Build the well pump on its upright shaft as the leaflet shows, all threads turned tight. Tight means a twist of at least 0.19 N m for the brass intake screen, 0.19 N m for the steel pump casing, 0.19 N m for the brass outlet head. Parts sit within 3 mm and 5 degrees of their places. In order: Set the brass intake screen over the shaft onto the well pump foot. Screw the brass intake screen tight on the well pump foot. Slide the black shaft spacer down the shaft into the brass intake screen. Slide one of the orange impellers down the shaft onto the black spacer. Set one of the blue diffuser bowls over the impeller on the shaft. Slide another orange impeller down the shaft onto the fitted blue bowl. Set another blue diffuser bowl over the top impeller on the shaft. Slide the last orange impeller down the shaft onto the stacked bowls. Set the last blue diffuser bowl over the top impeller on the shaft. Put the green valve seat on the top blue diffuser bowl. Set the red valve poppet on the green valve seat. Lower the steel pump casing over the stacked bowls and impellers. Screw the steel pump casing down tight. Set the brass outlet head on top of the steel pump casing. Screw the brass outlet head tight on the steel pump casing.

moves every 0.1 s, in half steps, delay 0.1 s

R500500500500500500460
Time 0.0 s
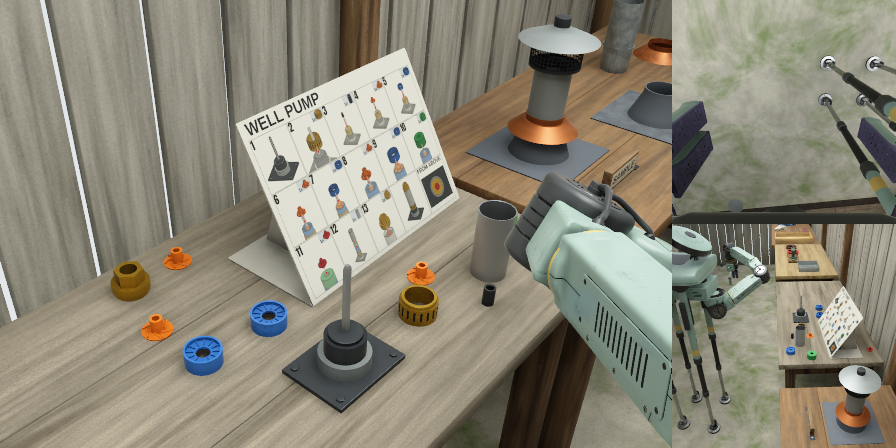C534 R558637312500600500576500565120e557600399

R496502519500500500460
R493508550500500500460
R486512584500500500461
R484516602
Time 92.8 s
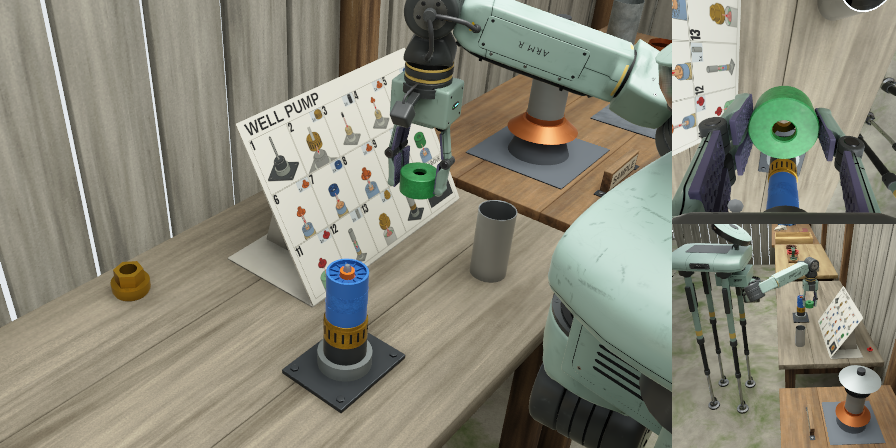C534 R529630477500600501585500448053e611596450

R435488399
R434490397
R436500396e445482515
R441508400e439496524
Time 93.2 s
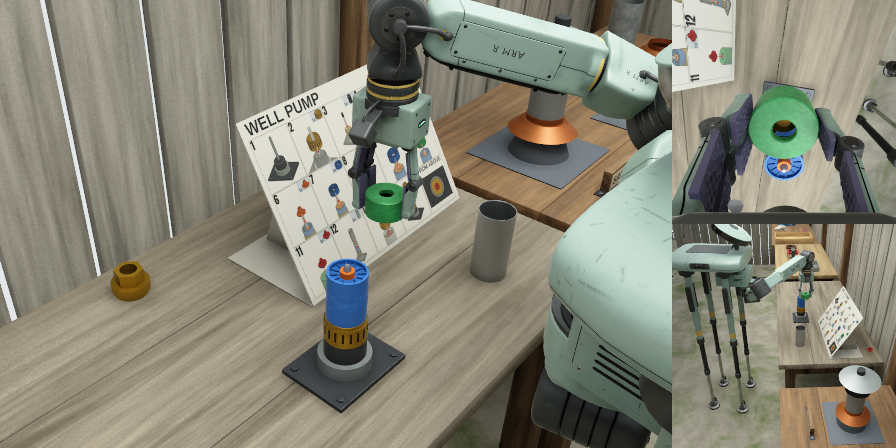C534 R514627454500600501585500448053e599591454

R450516418e444508528
R463520441e448522530
R479518468e468526524
R493514490
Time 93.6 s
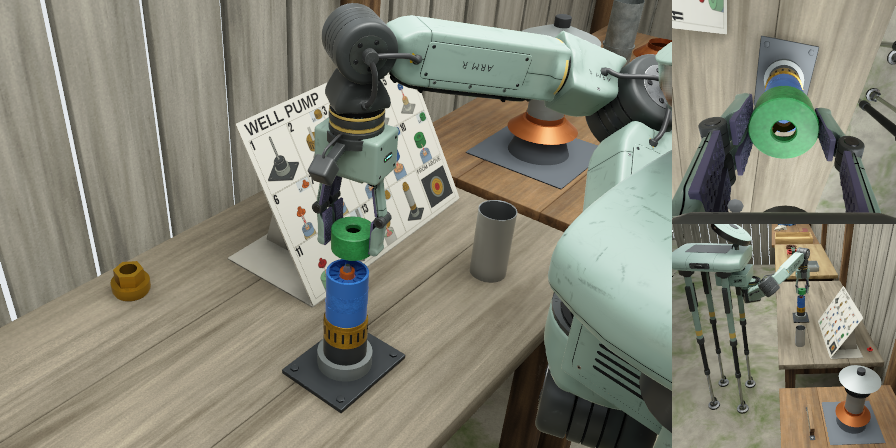C534 R505630439500600501585500448053e589594459

R500508500
hold
hold
hold
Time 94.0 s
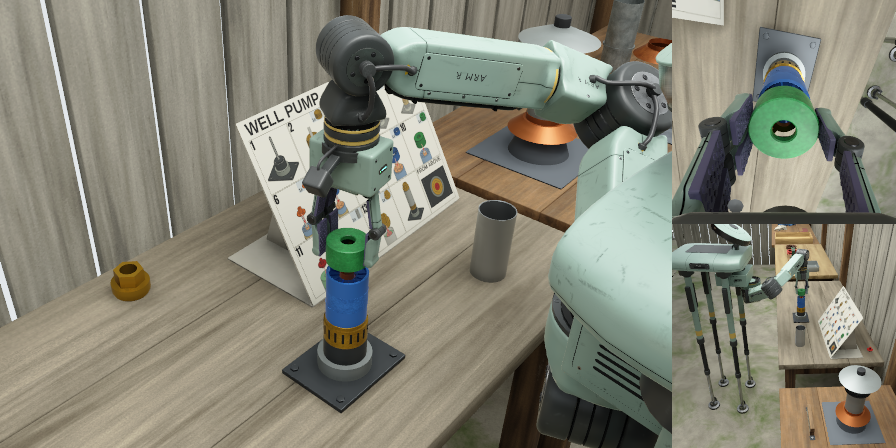C534 R505632438500600500585500448053e589595460

R500512500
R500526500
R501530502
R500522500
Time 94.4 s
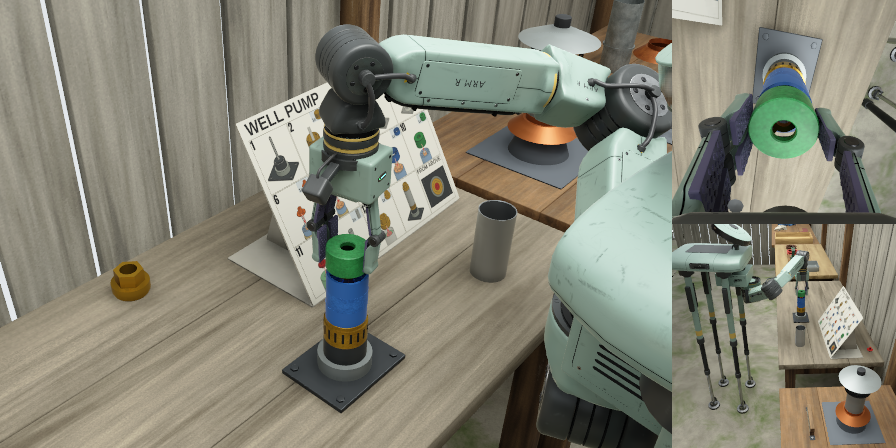C534 R505635438500600500585500448053e590596460

R500510500
hold
hold
R500504500499500498510
R500504500499500498507
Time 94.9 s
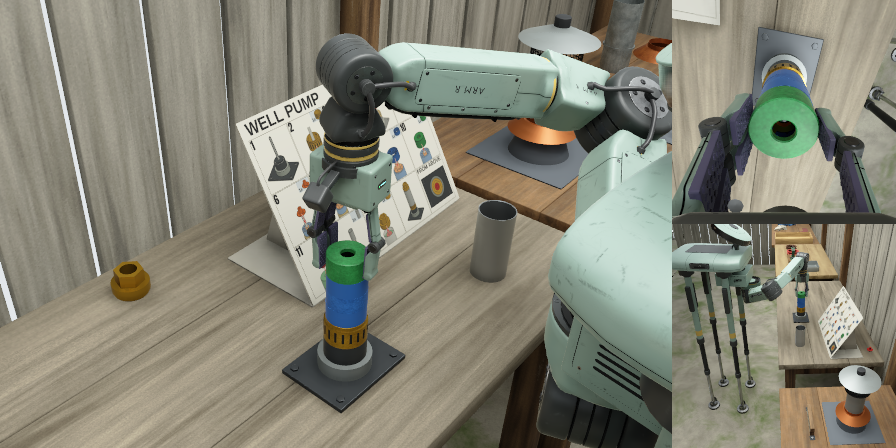C534 R505637438500600500585500448053e590597461

R500502500500500500500
hold
R500484500500500500508
R498460501
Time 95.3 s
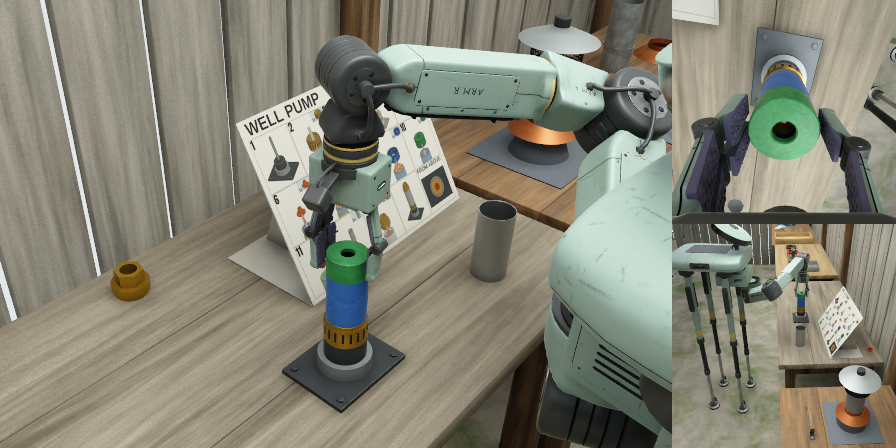C534 R505637438500600500585500448060e590597461

R500442500
R500440500
R500454500
R500478500
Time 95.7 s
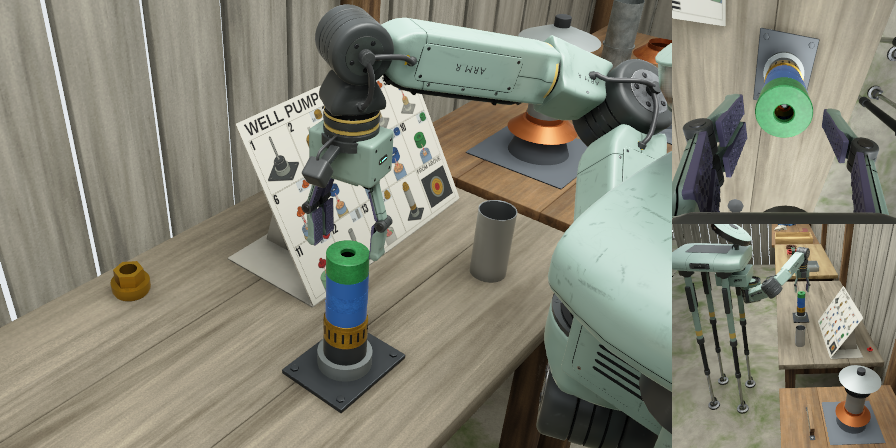C534 R505627439500600500585500448068e589594459

hold
hold
hold
B500499500
B501497500
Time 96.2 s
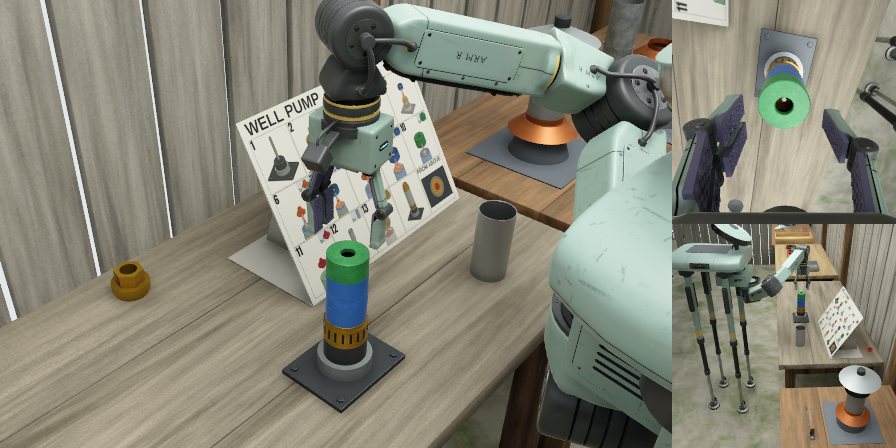C534 R505625439500600500585500448068e588592459

B502494500
B503490500
B504486500
B506483500
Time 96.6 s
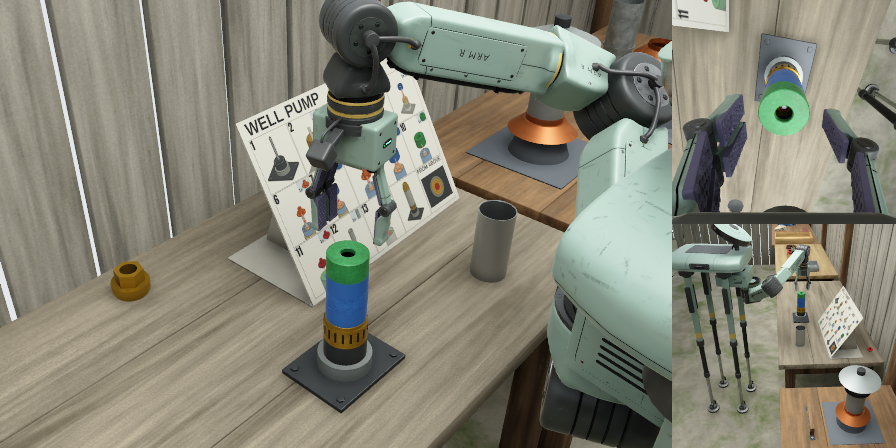C534 R507625442500600500585500448068e590592462

B507480500
B508477500
B508474500
B509472500
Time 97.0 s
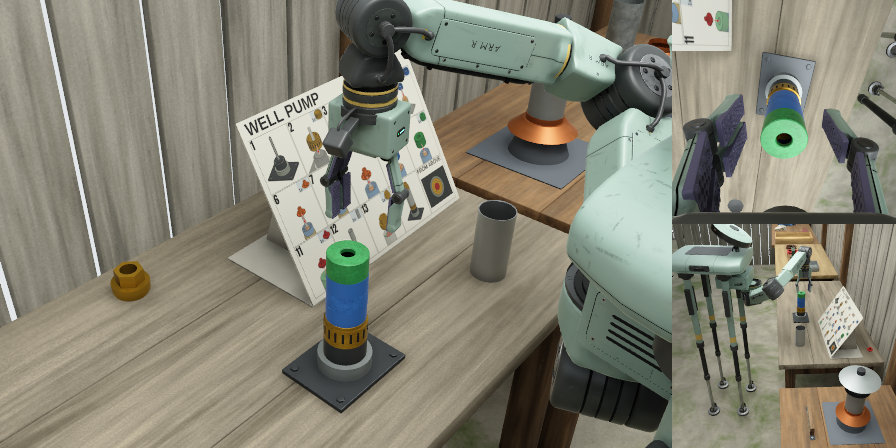C534 R512625450500600500585500448068e595592470

B511469500
B512466500
B513463500
B513462500
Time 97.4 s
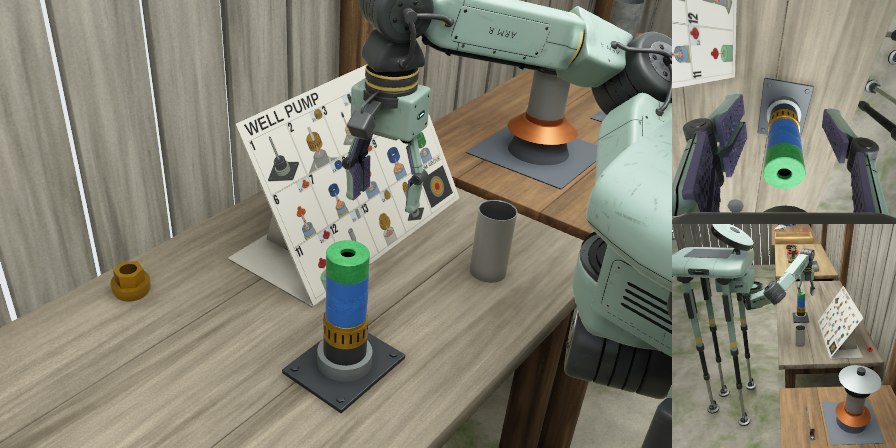C534 R519625463500600500585500448068e603592482

B513460500
B514457500
B515455500
B515455499
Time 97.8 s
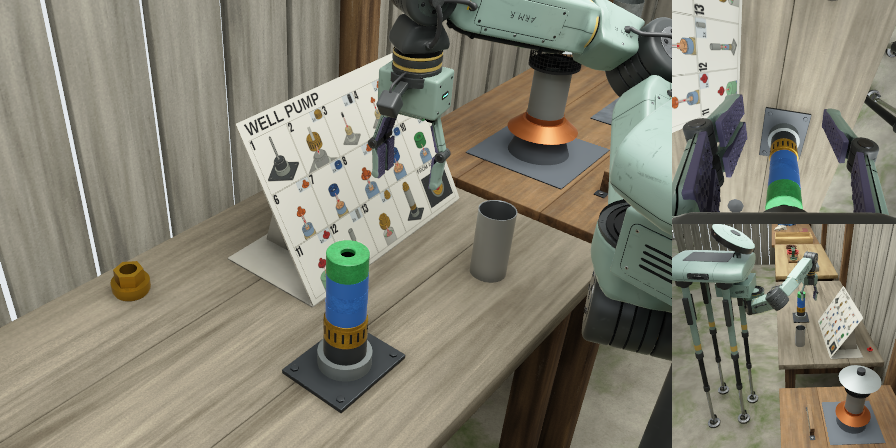C534 R528625476500600500585500448068e609592494

B516454500
B516453500
B516453500
B516451500
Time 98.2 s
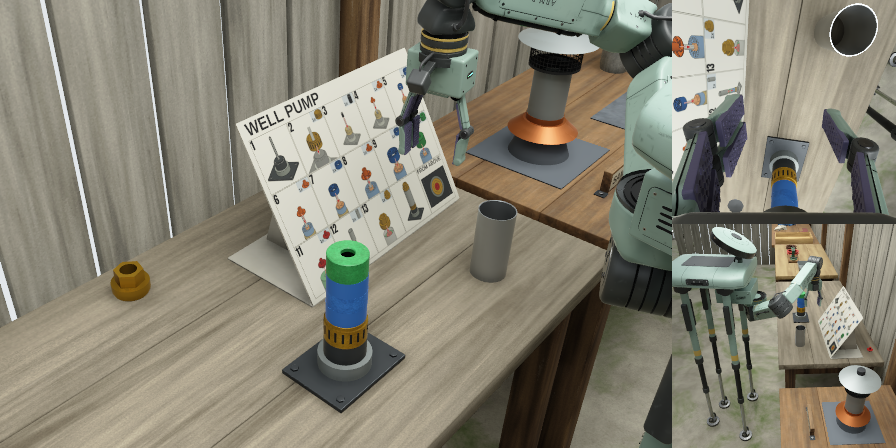C534 R539625495500600500585500448068e622592515

B516451500
B517451500
B516453499
B516454500
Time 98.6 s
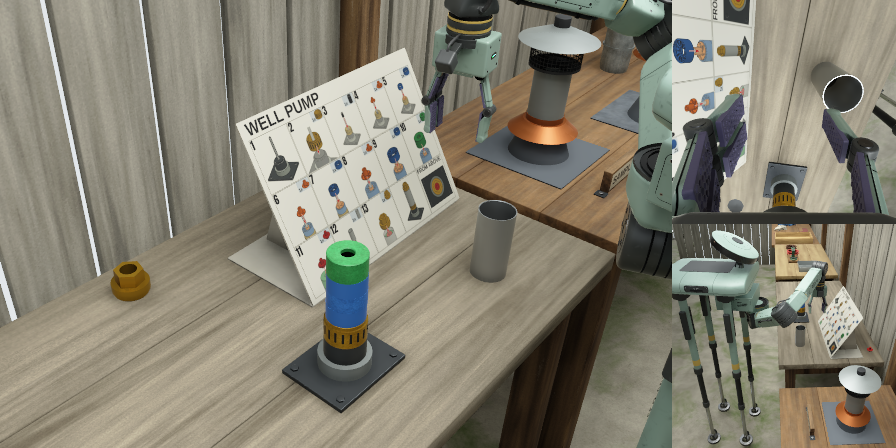C534 R549625511500600500585500448068e631592529

B515454500
B515455500
B515455500
B514458500
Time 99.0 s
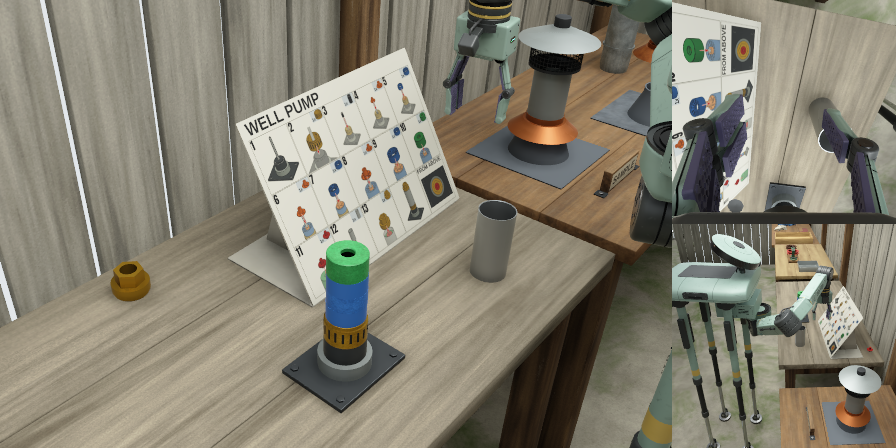C534 R561625530500600500585500448068e644592550

B514460500
B513462500
B513463500
B511466500
